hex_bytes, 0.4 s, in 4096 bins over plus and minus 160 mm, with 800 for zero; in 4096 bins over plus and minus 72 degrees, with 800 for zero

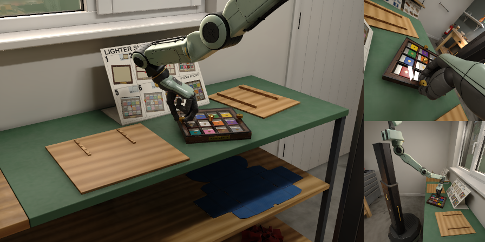R 3 576 1369, 0 100 1, 100 0 -7, 15, tips 18 40 148, 31 73 149, 7 74 149, -13 52 67. Base. Camera 629, 0 40 92, 100 -1 0

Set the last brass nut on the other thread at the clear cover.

8018007FB8087F471EDCC7B772584781D87E8267FF871830800800800800800800
